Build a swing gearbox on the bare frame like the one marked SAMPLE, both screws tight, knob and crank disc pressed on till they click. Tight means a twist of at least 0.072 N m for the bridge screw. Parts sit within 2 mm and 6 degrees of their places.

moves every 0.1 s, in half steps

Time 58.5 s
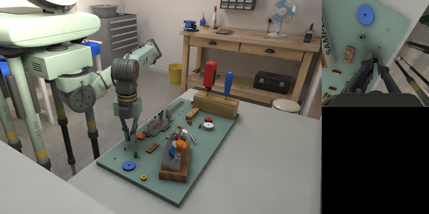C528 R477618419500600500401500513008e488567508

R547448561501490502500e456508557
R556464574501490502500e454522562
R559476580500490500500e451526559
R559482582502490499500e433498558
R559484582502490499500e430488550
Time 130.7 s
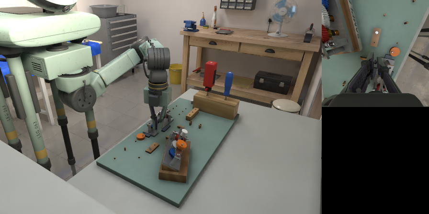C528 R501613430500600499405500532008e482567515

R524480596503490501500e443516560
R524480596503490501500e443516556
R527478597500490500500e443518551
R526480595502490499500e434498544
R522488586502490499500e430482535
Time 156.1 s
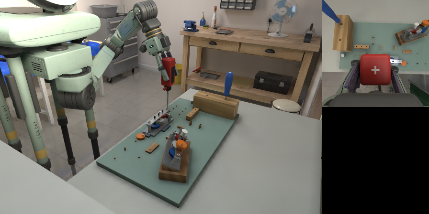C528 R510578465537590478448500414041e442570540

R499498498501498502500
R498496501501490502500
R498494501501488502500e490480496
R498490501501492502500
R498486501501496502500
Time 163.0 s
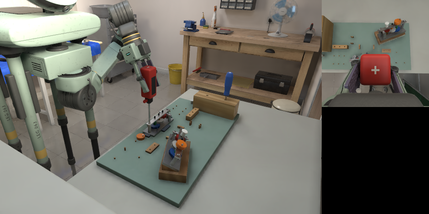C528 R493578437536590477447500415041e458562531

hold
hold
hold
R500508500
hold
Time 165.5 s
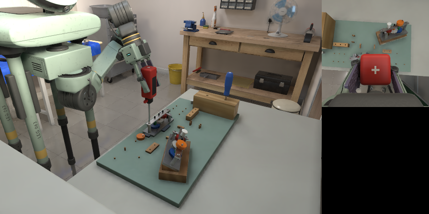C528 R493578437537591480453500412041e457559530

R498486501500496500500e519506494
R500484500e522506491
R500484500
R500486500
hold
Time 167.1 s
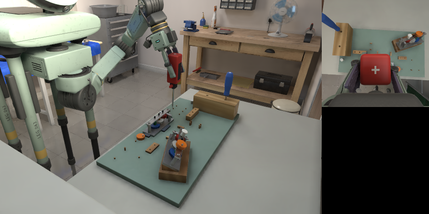C528 R518571457536591479451500413041e458568533

R582496568499502498500e508518503
R583496570500502500500e509512501
R581496566502504499500e497490497
R582496568e498484494
R582494568501502497500e511494491
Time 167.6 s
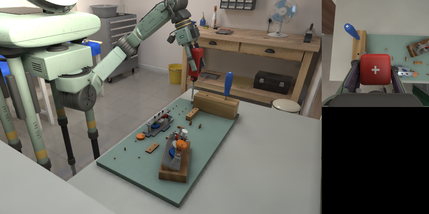C528 R540571476535591478449499414041e459569533

R580494564499502498500e525502488
R574498560501502497500e527504487
R562500550501502497500e524500486
R543500536501502497500e517500489
R528500521e512500493
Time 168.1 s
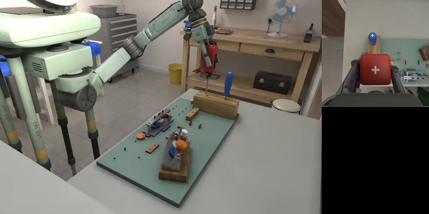C528 R556571489535591477447499415041e466569530

R513500510e506500498
R503500503
R500500500500502500500
hold
hold
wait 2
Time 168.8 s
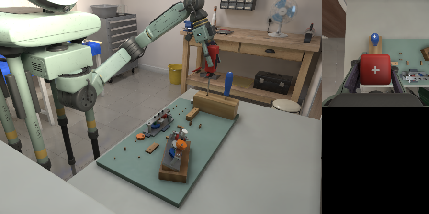C528 R557572490535591477446500416041e467570529

R500500500
R500502500
R500506500
R498510501
R498514501
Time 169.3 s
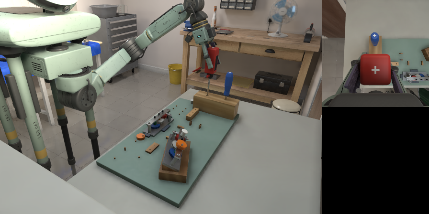C528 R557574490536591477446500416041e467571530

R500518500
R500526500
R500534500e489516511
R498538501
R498538501
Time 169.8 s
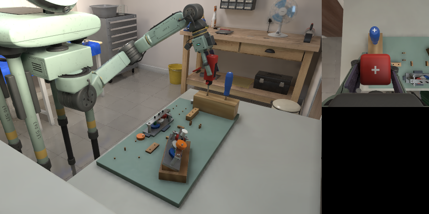C528 R557582490536591477446500416041e465575532

R500532500
R500526500
R500516500
R500512500
R498506501
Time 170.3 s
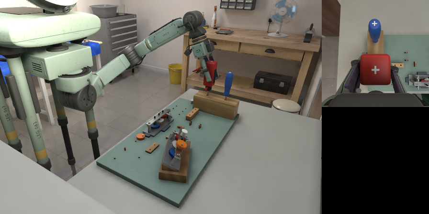C528 R557588490535591477446500416041e465580534

R498504501
hold
hold
hold
R500500500500500500516
hold
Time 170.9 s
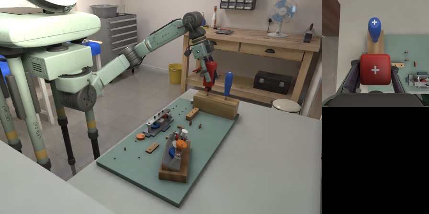C528 R557589490536591477446500416043e464581534

hold
hold
hold
hold
hold
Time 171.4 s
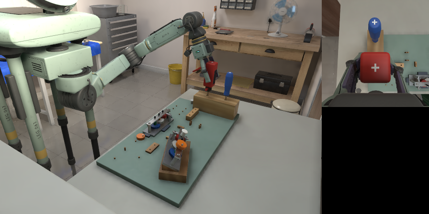C528 R557589490536591477446500416058e464581534

hold
R484494509502498504500
R465486521505494507500
R444478536507492512500e464474513
R429482542509492516473e448460515
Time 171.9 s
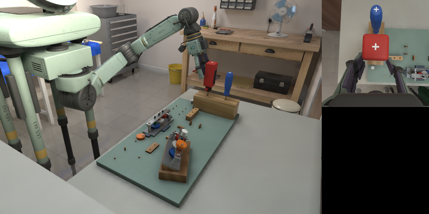C528 R548586495531593482450500414058e460578536

R422512530509492516500e443474519
R418546512509490518500e435482520
R426570500509490518500e438486517
R441582498509490518500e460498512
R485586506508492518500e500512504
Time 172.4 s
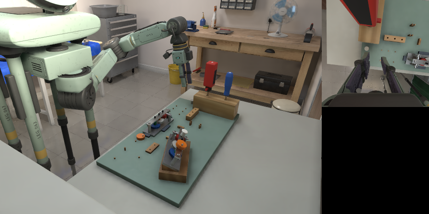C528 R530601498518598492458501409031e445573541

R531584518506492519500e540516492
R550576521507490521500e558510483
R547562520508490518500e558504478
R532542515508492514500
R518528508506494510500
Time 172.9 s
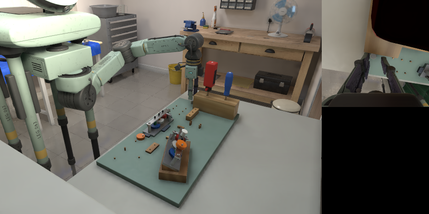C528 R540617502502600499465499406031e457576537

R508514503
R504508500501498502500
R501502502
hold
hold
hold
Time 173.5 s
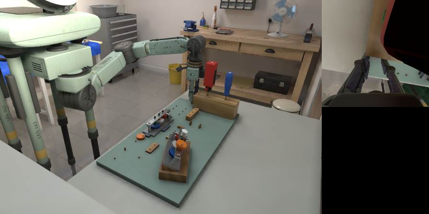C528 R541619502500600499466500406031e459576536

R500508500
R501514502
R501518502
R501516502
R500512500
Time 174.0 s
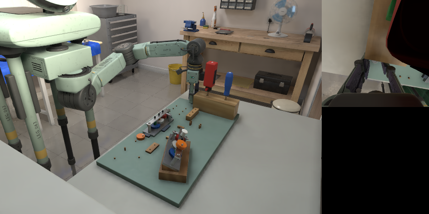C528 R541622503500600500466500406031e459578536

R500506500
hold
hold
R500500500500500500477
hold
hold
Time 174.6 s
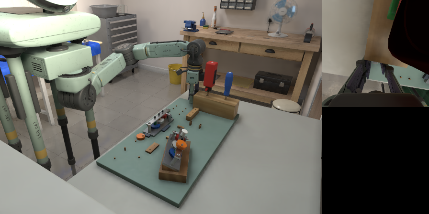C528 R541623503500600500466500406021e459579537

hold
hold
hold
hold
hold
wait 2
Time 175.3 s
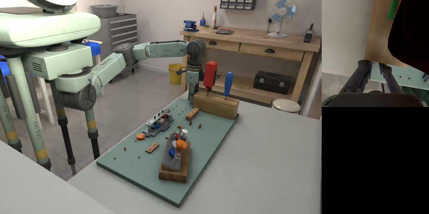C528 R541623503500600500466500406018e459579537

R500480500
R498462496
R482452477e497468493
R465454456
R451462438
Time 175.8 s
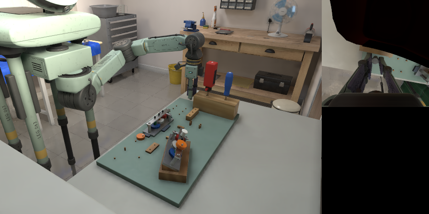C528 R538614498501600500466500406018e458574536

R442472427e487478499
R437478420e488474496
R436478418e491476495
R437480420e497478493
R437480420499500503500e501478491
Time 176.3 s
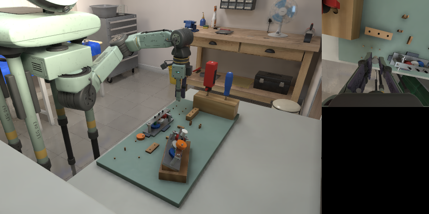C528 R522607478501600500466501406018e455567535

R436480418e504474488
R438482422e505472485
R445488430e514484486
R454496441e529512492
R471508462e527524498
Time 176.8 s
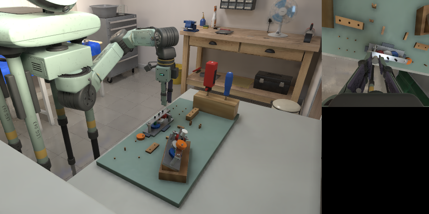C528 R506603459500600500466501406018e458563532

R487518484
R496516495
hold
R502502499
R500502500
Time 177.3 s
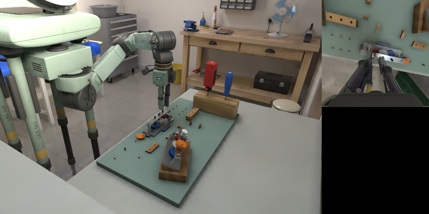C528 R505606456500600500466500406018e459566532

hold
hold
hold
R501502502
R502504504
R502506504
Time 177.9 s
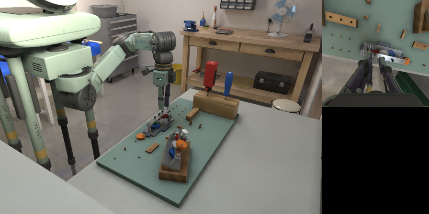C528 R505607457500600500466500406018e459566532

R500506500
R499508498
R499510498
hold
hold
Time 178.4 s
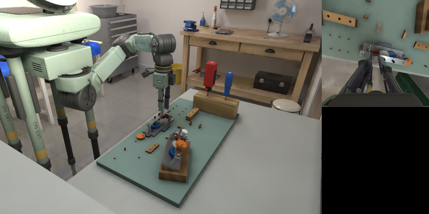C528 R505609457500600500466500406018e459567532

hold
R502506499
R502510499
R500512500
R500516500
